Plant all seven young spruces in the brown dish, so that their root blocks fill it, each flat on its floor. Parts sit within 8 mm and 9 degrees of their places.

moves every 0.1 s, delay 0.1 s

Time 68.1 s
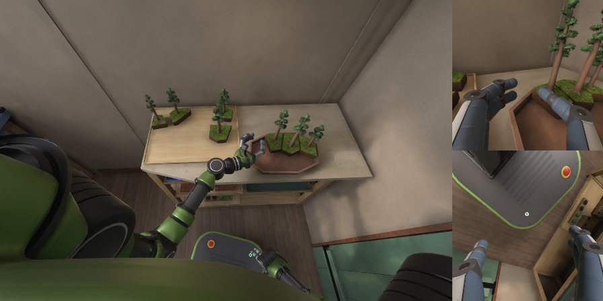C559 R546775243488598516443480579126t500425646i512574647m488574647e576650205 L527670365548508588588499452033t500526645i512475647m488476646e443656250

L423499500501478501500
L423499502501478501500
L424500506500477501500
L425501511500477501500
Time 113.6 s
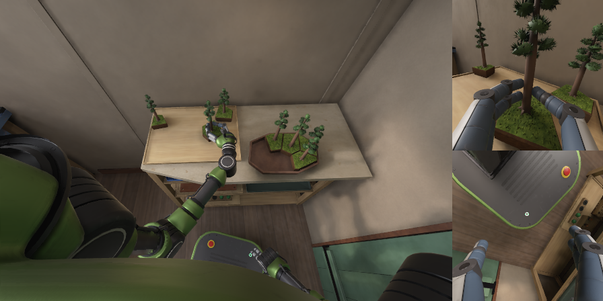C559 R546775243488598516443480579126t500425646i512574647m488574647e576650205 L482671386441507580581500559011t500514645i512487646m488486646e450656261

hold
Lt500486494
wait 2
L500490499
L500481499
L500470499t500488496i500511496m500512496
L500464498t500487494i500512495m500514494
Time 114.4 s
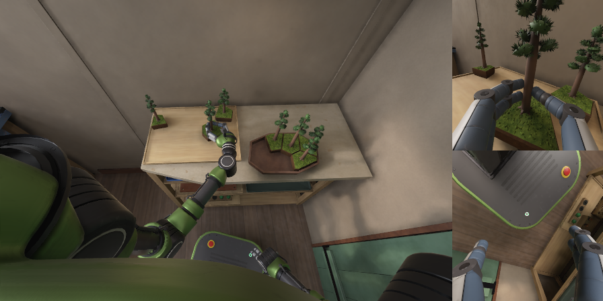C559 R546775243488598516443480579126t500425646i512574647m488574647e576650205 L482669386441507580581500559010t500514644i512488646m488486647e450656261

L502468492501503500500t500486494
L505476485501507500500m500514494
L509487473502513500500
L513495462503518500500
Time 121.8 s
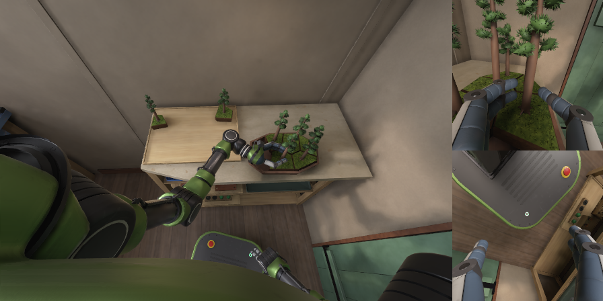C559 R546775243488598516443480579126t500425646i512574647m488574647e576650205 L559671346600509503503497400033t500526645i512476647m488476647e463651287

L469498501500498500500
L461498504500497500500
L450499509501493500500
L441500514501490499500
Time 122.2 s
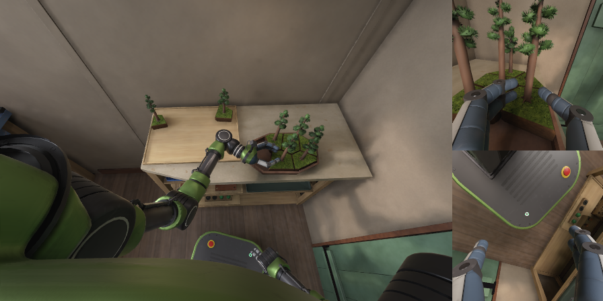C559 R546775243488598516443480579126t500425646i512574647m488574647e576650205 L551670346599509505505497400033t500526645i512476647m488476647e460652284

L434501517501487499500
L431502519501485499500
L429502519501484499500
L428502519501484500500
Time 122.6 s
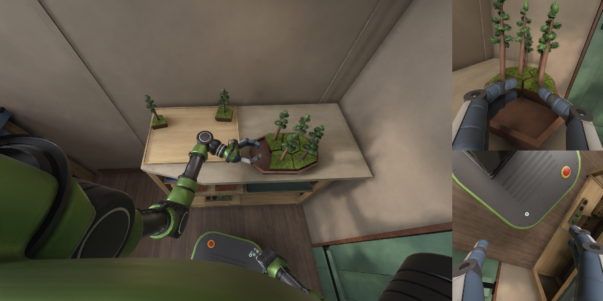C559 R546775243488598516443480579126t500425646i512574647m488574647e576650205 L528671353598508520520498402033t500526645i512476647m488476647e452655276

L428501519501483500500
L428501520501483500500
L428501520501483500500
L428501520501483500500
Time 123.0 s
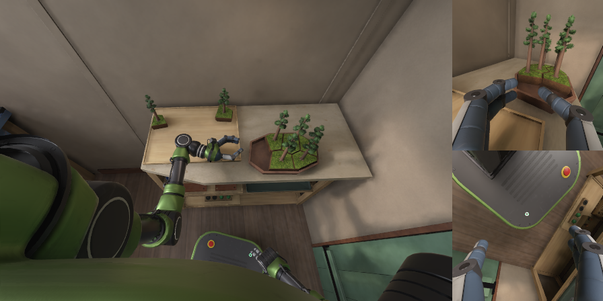C559 R546775243488598516443480579126t500425646i512574647m488574647e576650205 L509671359593508535535499406033t500526645i512476647m488476647e449656271

L428500519501483500500
L428500519501483500500
L428500518501482500500
L428500518500482500500
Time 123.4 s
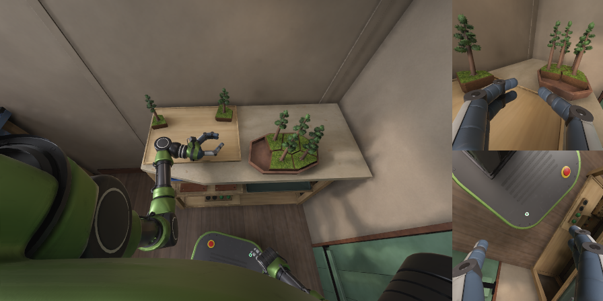C559 R546775243488598516443480579126t500425646i512574647m488574647e576650205 L487672365586508551551500414033t500526645i512476647m488476647e447656268

L428500518500482500500
L428499518500483500500
L428499517500483500500
L427499517500483500500
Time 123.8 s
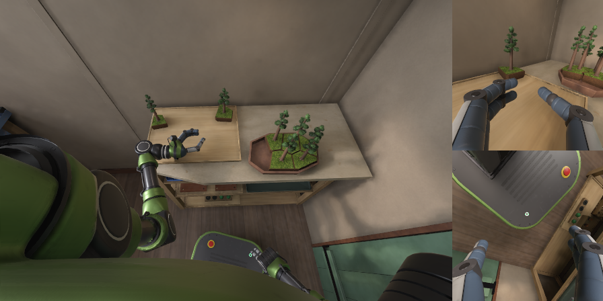C559 R546775243488598516443480579126t500425646i512574647m488574647e576650205 L465672371575507566566500425033t500526645i512476647m488476647e444656269

L427500516500483500500
L427500516500484500500
L428499517501484500500
L428499518500485500500
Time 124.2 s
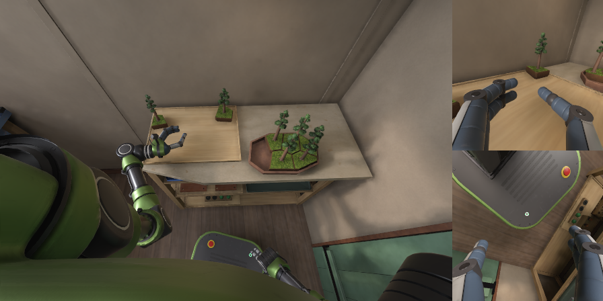C559 R546775243488598516443480579126t500425646i512574647m488574647e576650205 L439672377561507579579500438033t500526645i512476647m488476647e438655274

L429498520500485500500
L432497523500485500500
L439496525500486501500
L448495525500488501500
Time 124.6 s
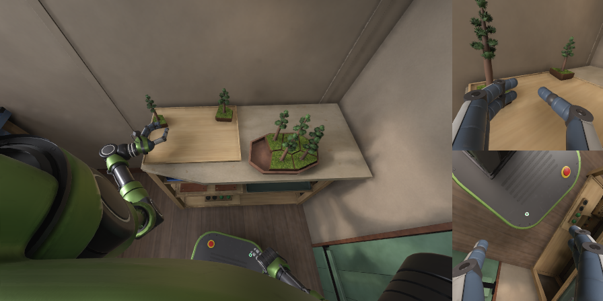C559 R546775243488598516443480579126t500425646i512574647m488574647e576650205 L420671383550507586586500450033t500526645i512476647m488476647e432653278

L460496521500491501500
L472496516500493500500
L484497510
hold
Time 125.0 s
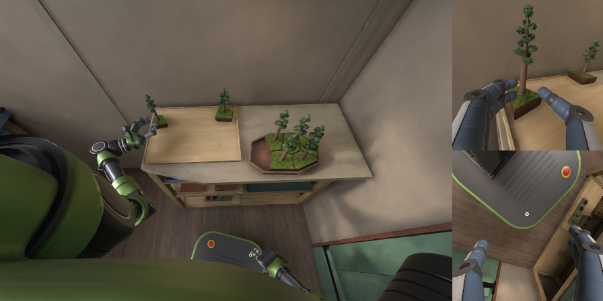C559 R546775243488598516443480579126t500425646i512574647m488574647e577650205 L407670391541507591591500459033t500526645i512476647m488476647e425650284

hold
hold
hold
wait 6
L505499507
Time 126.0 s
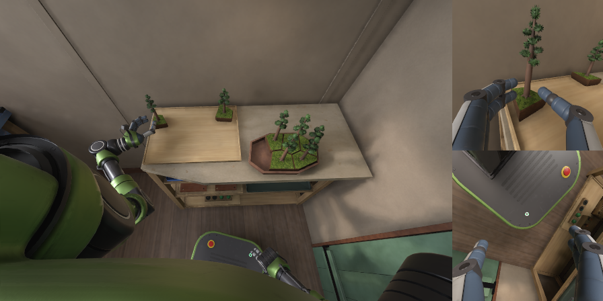C559 R546775243488598516443480579126t500425646i512574647m488574647e576650205 L406670391540507591591500459033t500526645i512476647m488476647e425649285

L509500515
L513500523
L513501526
L511500523
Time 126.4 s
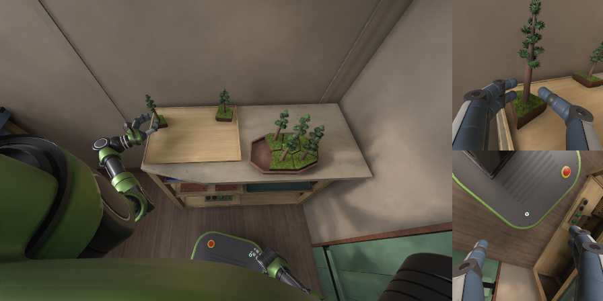C559 R546775243488598516443480579126t500425646i512574647m488574647e576650205 L409670397541507591591500459033t500526645i512476647m488476647e424648288

L508500516
hold
L502499503
L501499500
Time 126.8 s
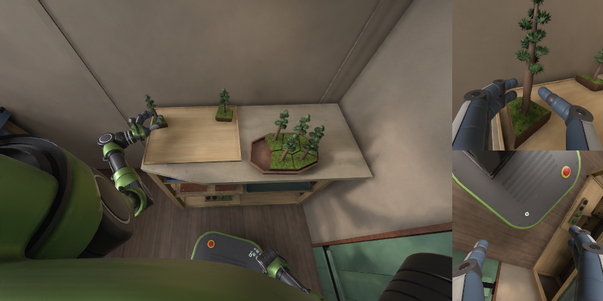C559 R546775243488598516443480579126t500425646i512574647m488574647e576650205 L411671401541507591591500459033t500526645i512476647m488476647e424647291

hold
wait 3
Lt500495500i500505500m500506500
hold
Lt500495500i500505500m500506500
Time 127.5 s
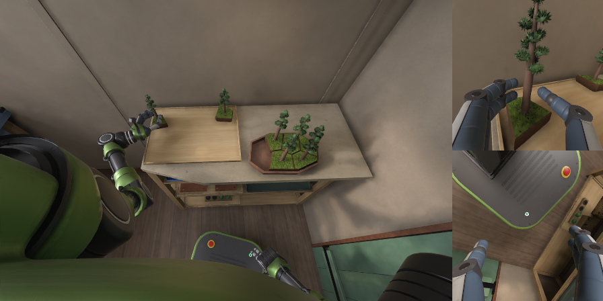C559 R546775243488598516443480579126t500425646i512574647m488574647e576650205 L411671401540507591591500459026t500522645i512479647m488479647e424647291

Lt500495500i500505500m500506499
Lt500495500i500505500m500506499
Lt500495500i500505500m500506500
Lt500495500i500505500m500505500
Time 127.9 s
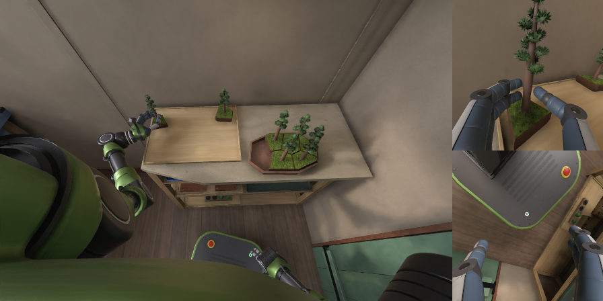C559 R546775243488598516443480579126t500425646i512574647m488574647e576650205 L411671401540507591591500459016t500517645i512484647m488485646e424647291

Lt500495500i500505500m500499500
Lt500499500i500505500
Lt500497499i500502499m500504499
Lt500491496i500507497m500510497
Lt500484493i500512495m500514495
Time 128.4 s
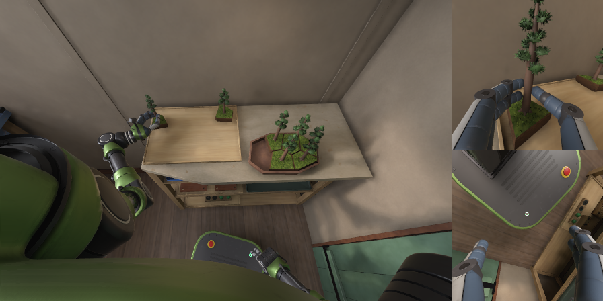C559 R546775243488598516443480579126t500425646i512574647m488574647e576650205 L411671401540507591591500459010t500514646i512487647m488487647e424647291

Lt500483491i500513494m500514494
Lt500483492
Lt500484493
hold
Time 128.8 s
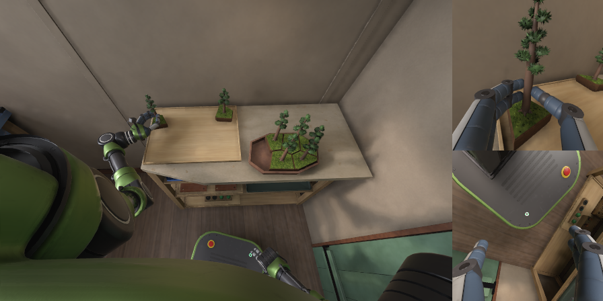C559 R546775243488598516443480579126t500425646i512574647m488574647e576650205 L411671401540507591591500459008t500513645i512488646m488487646e424647291

hold
L505495498500499500500
L512491496500497500500
L526490492500493500500
L540491488500490500500
L551494485500485500500
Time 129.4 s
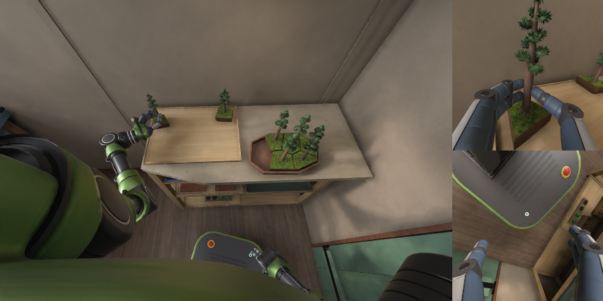C559 R547775243488598516443480579126t500425646i512574647m488574647e577650205 L417669400535508593593500465008t500513645i512488646m488487646e430651284

L557495484501481500500
L557496485501478500500
L555497486501476500500
L551498487501475500500
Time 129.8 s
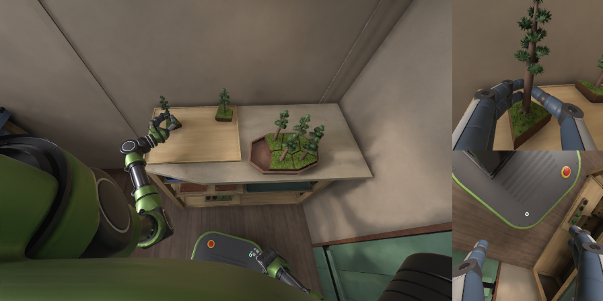C559 R546775243488598516443480579126t500425646i512574647m488574647e576650205 L433668397515508599599500485008t500513645i512488646m488487646e444656266

L548500488501476500500
L545500488502476500500
L543500489502477499500
L542500489503478499500
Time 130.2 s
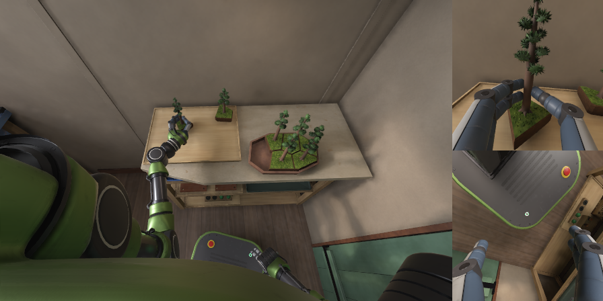C559 R546775243488598516443480579126t500425646i512574647m488574647e576650205 L446668394492507599600500508008t500513645i512488646m488487646e449656255

L540500489503479499500
L539500489502479499500
L538499490502480499500
L534496491503482499500
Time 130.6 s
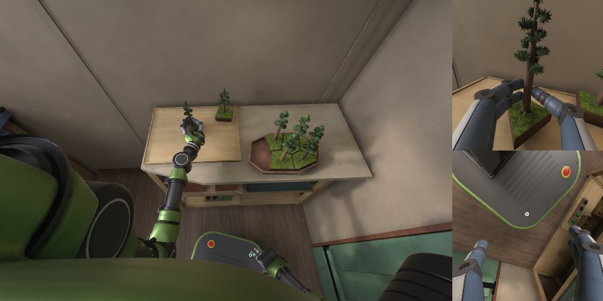C559 R546775243488598516443480579126t500425646i512574647m488574647e576650205 L459669391467505594594499533008t500513645i512488646m488487646e447656248

L529497493501485500500
L525498494499487500500
L525501495497487500500
L527502495496487500500
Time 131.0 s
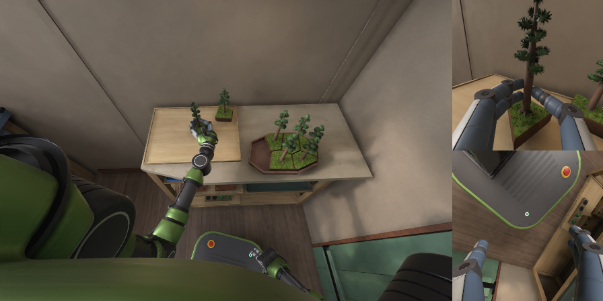C559 R546775243488598516443480579126t500425646i512574647m488574647e576650205 L467668389453505588588498547008t500513645i512488646m488487646e446656252

L526503496497487500500
L521505496497490500500
L514508496498493500500
L508506497
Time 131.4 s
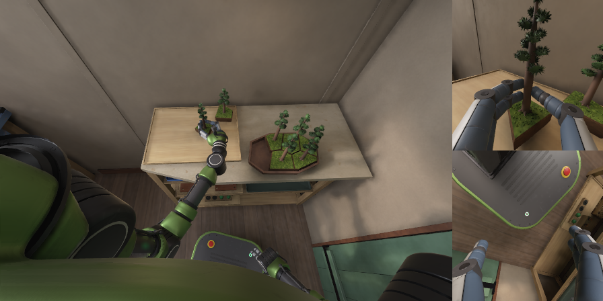C559 R546775243488598516443480579126t500425646i512574647m488574647e576650205 L474670388443507582582500557008t500513645i512488646m488487646e448656258

L503503498
L501500499500499500500
hold
hold
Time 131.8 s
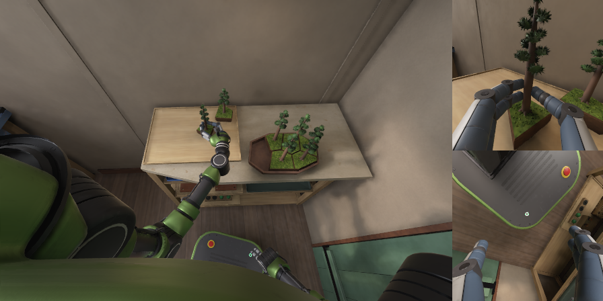C559 R546775243488598516443480579126t500425646i512574647m488574647e576650205 L475670387441508581581500559008t500513645i512488646m488487646e449656259

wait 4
L498500499
hold
hold
hold
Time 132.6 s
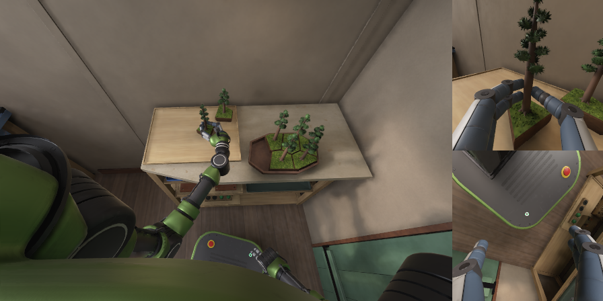C559 R546775243488598516443480579126t500425646i512574647m488574647e576650205 L475671387441507581581500559008t500513645i512488646m488487646e448656259

Lt500488495i500511496m500512496
Lt500495498i500504498m500505498
Lt500501500i500499500m500499500
Lt500502500i500498500m500498500
Lt500503500i500497500m500497500
Lt500503500i500496500m500496500
Lt500510500i500490500m500491500
hold
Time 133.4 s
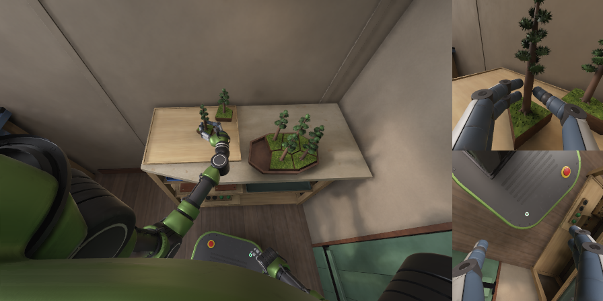C559 R546775243488598516443480579126t500425646i512574647m488574647e576650205 L475671387441507581581500559017t500517645i512484646m488483647e448656259

Lm500494500
hold
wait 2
L499499499500503499500
L499499499500506498500
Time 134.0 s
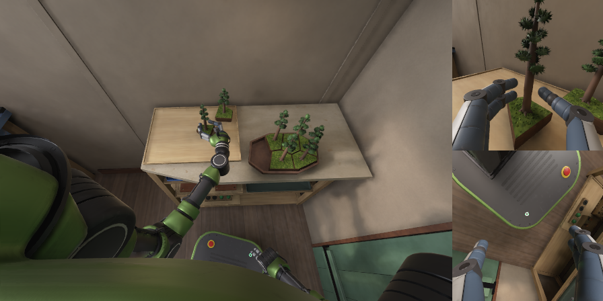C559 R546775243488598516443480579126t500425646i512574647m488574647e576650205 L475671387441507581581500559033t500526645i512476646m488476647e448656259

L498499499500511497500
L497499499501515496500
L496500498502519497500
L496499497503522498500
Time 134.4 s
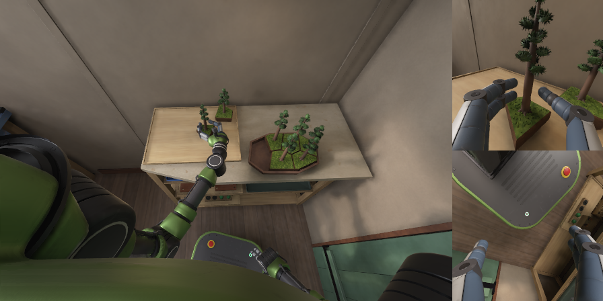C559 R546775243488598516443480579126t500425646i512574647m488574647e576650205 L474671387451509587587498549033t500526645i512476646m488476647e446656254

L496498497503523499500
L497499498502522500500
L497500498501521500500
L497501499499522500500
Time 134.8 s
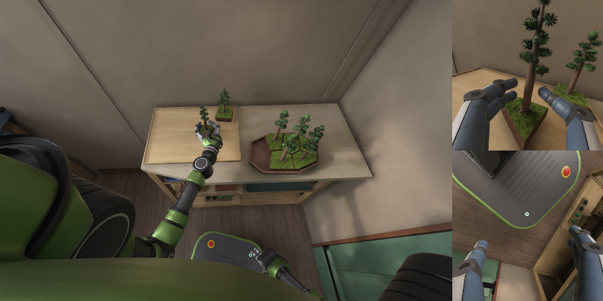C559 R546775243488598516443480579126t500425646i512574647m488574647e576650205 L474670387470507595595495530033t500526645i512476646m488476647e445656249

L496500499499524500500
L496499499499525500500
L496500499500526500500
L496500499500526500500
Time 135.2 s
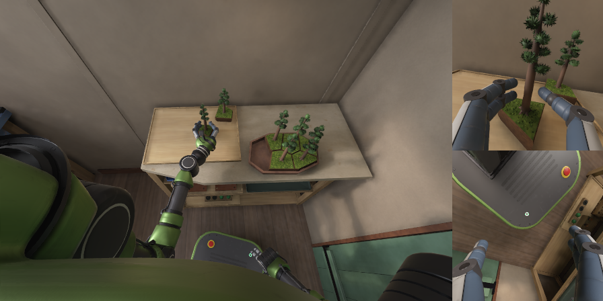C559 R546775243488598516443480579126t500425646i512574647m488574647e576650205 L474671387494507600600495507033t500526645i512476646m488476647e446656246

L496500499500527500500
L496500500500526500500
L496500500500526500500
L496500500500526500500
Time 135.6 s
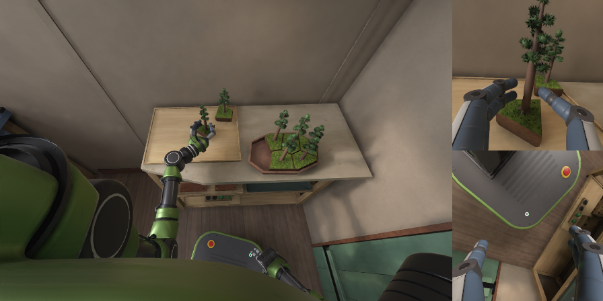C559 R546775243488598516443480579126t500425646i512574647m488574647e576650205 L473671387521507597598496479033t500526645i512476646m488476647e449656251

L496499501500527500500
L496499501500527500500
L496499502500526500500
L496499501500526501500
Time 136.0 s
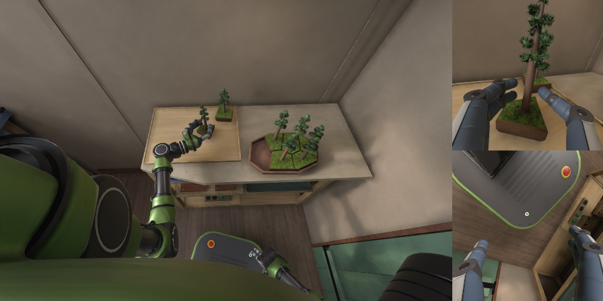C559 R546775243488598516443480579126t500425646i512574647m488574647e576650205 L473671387550507586587496450033t500526645i512476646m488476647e447656266

L496499501500525502500
L497499501501523502500
L497499501502520502500
L498499501503515502500
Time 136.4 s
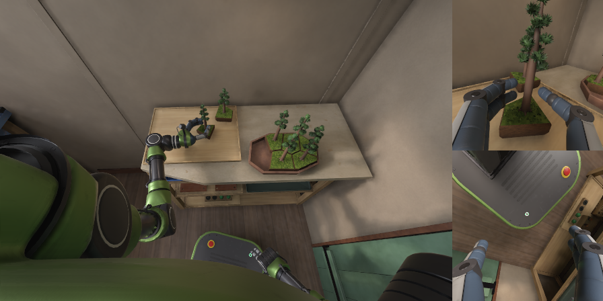C559 R546775243488598516443480579126t500425646i512574647m488574647e576650205 L472671387570508571571497430033t500526645i512476646m488476647e443654280

L499499500502510502500
L500499499502506501500
L500499499
L500499499
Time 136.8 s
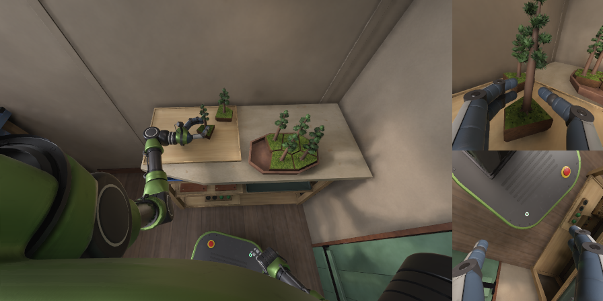C559 R546775243488598516443480579126t500425646i512574647m488574647e576650205 L472671387578507562563500422033t500526645i512476646m488476647e441652285

hold
hold
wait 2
L501499499t500496500i500505500m500505500
hold
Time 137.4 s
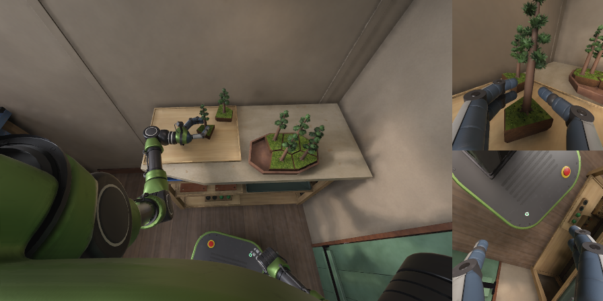C559 R546775243488598516443480579126t500425646i512574647m488574647e576650205 L472671388578507562562500422033t500526645i512476646m488476647e441652285

Lt500496500m500505500
Lt500496500i500505500m500505500
Lt500496500i500505500m500505500
Lt500496500i500505500m500505500
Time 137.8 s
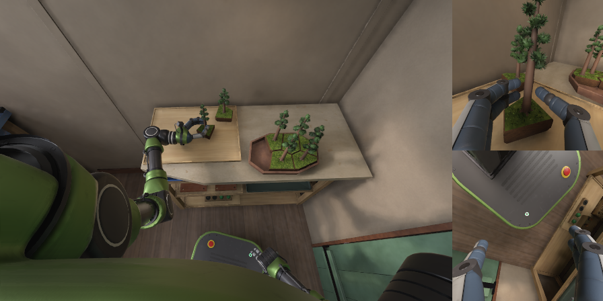C559 R546775243488598516443480579126t500425646i512574647m488574647e576650205 L472671388578507562562500422022t500520645i512482646m488482647e441652285

Lt500496500i500505500m500505500
Lt500496500i500505500m500505500
Lt500496500i500505500m500505500
Lt500496500i500505500m500501499
Lt500497499i500503499m500504498
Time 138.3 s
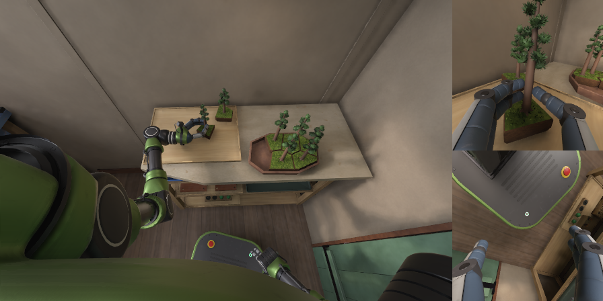C559 R546775243488598516443480579126t500425646i512574647m488574647e576650205 L472671388578507562562500422011t500515646i512488647m488487647e441652285

Lt500491496i500507497m500509496
Lt500485493i500512494m500514495
Lt500485492i500512494m500514494
Lt500484493i500513494
Lt500485493
hold
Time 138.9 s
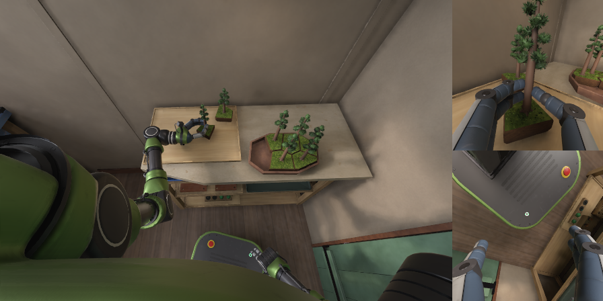C559 R546775243488598516443480579126t500425646i512574647m488574647e576650205 L473671388578507562562500422008t500514644i512489646m488488646e441652285

hold
L500491499
L500482499
L500470499500500500500
L502464498
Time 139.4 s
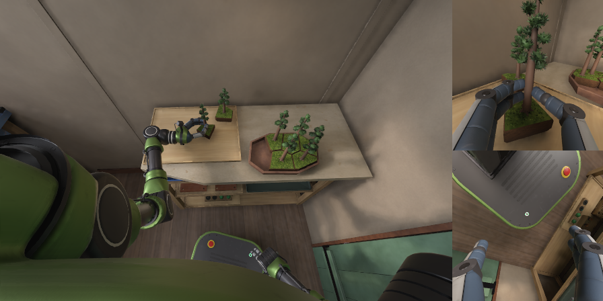C559 R546775243488598516443480579126t500425646i512574647m488574647e576650205 L473669388578507562562500422008t500514644i512489646m488488646e441652285

L508465497500499500500
L517472494500497500500
L532482490500494500500
L545490486500491499500
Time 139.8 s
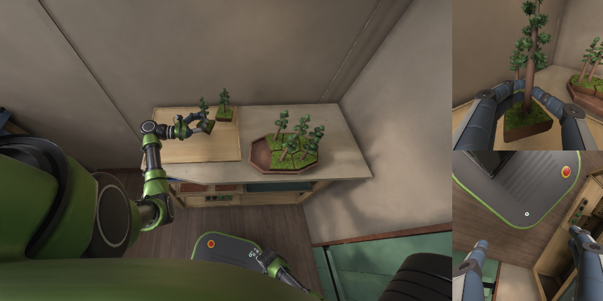C559 R546775243488598516443480579126t500425646i512574647m488574647e576650205 L475659387577508563563500423008t500514644i512489646m488488646e443654281

L557496482500488499500
L565498479501486499500
L569500476501485500500
L570500475501485500500
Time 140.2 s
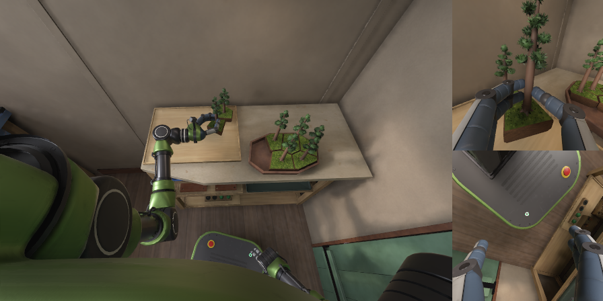C559 R546775243488598516443480579126t500425646i512574647m488574647e576650205 L490657383570508571571500430008t500514644i512489646m488488646e447656270

L570501474501485500500
L570501473500485500500
L570501473500486500500
L568502472500486500500
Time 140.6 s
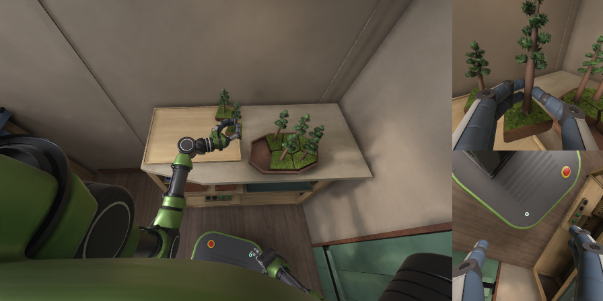C559 R546775243488598516443480579126t500425646i512574647m488574647e576650205 L514658376556508582583500444008t500514644i512489646m488488646e447656255

L563502473501487500500
L557503475501488500500
L545502479501491499500
L534502484501494499500
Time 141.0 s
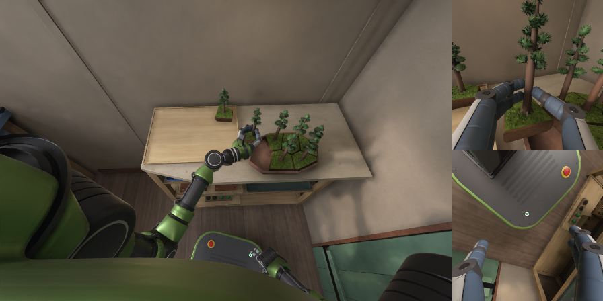C559 R546775243488598516443480579126t500425646i512574647m488574647e576650205 L531659369545508589589500455008t500514644i512489646m488488646e445656254

L520501490
L510500494
hold
L501499498500500500500
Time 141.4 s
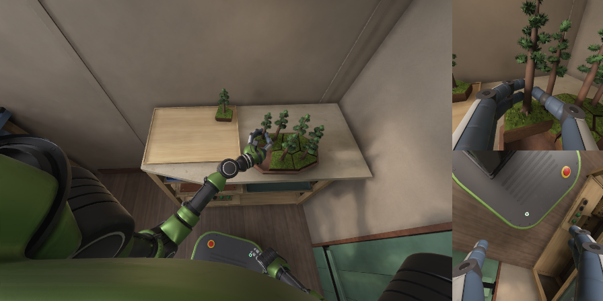C559 R546775243488598516443480579126t500425646i512574647m488574647e576650205 L539660366540507591591500460008t500514644i512489646m488488646e445656255

L500499499
hold
hold
L500499499501498500500
L500500499503497501500
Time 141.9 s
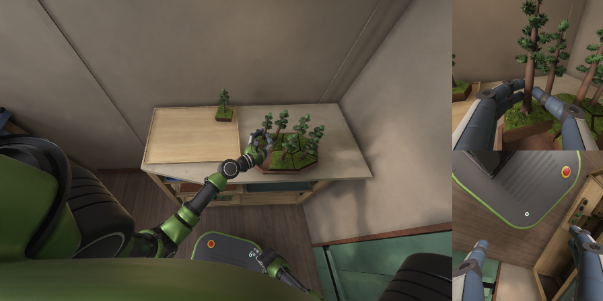C559 R546775243488598516443480579126t500425646i512574647m488574647e576650205 L539660365540507591592500460008t500514644i512489646m488488646e445656255

L500502499
L500504499502498501500
L500508499
L499511499
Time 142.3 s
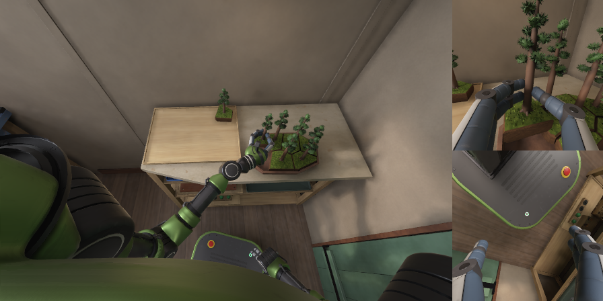C559 R546775243488598516443480579126t500425646i512574647m488574647e576650205 L540660365538505592592502462008t500514644i512489646m488488646e445656255

L499515499
L499517500
L499519500
L499518500
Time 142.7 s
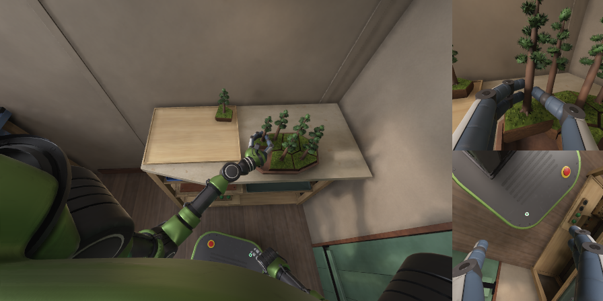C559 R546775243488598516443480579126t500425646i512574647m488574647e576650205 L540665365537505593593502462008t500514644i512489646m488488646e446656255

L499516499
L499512499
hold
hold
